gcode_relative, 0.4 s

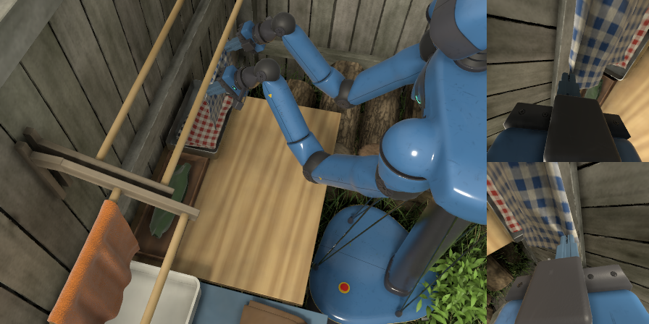R 712 -195 325, 81 12 -58, 57 8 82, 2. L 685 0 326, 81 11 -58, -57 -8 -82, 2. Base. Camera 152 812 1423, 25 -47 -85, -91 -41 -5

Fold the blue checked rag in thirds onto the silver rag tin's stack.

T1 G91 G1 X3.0 Y-2.8 Z0.5 A-0.1 B-0.2 C0.0 S0.0
T2 G91 G1 X2.1 Y-3.0 Z0.5 A0.0 B-0.3 C0.0 S0.0
